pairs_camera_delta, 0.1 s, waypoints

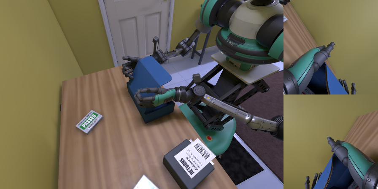R -36 -104 611, -19 60 -78, -97 -1 23, 0, tips 65 96 80, 23 81 105, 5 84 111, -13 78 106, -31 69 91. L -1 -38 542, -80 -51 33, 61 -67 43, 0, tips 65 -96 80, 23 -80 105, 5 -84 111, -13 -79 106, -32 -68 91. Base. Camera 552, -6 -68 -73

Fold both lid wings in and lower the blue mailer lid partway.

R: position x=+16 y=+2 z=+6 rotation rx=-4.2 ry=-5.5 rz=+5.5 thumb thumb_x=-1 thumb_y=+0 thumb_z=+0 index index_x=+0 index_y=+0 index_z=+0 middle middle_x=+0 middle_y=+0 middle_z=+0 ring ring_x=+0 ring_y=+0 ring_z=+0 little little_x=+0 little_y=-2 little_z=+0 | L: position x=+13 y=-3 z=+11 rotation rx=-2.7 ry=-6.5 rz=+5.3 thumb thumb_x=-1 thumb_y=+0 thumb_z=+0 index index_x=+0 index_y=+0 index_z=+0 middle middle_x=+0 middle_y=+0 middle_z=+0 ring ring_x=+0 ring_y=+0 ring_z=+0 little little_x=+0 little_y=+0 little_z=+0 | base forward=+0 left=+0 turn_left=+0.0
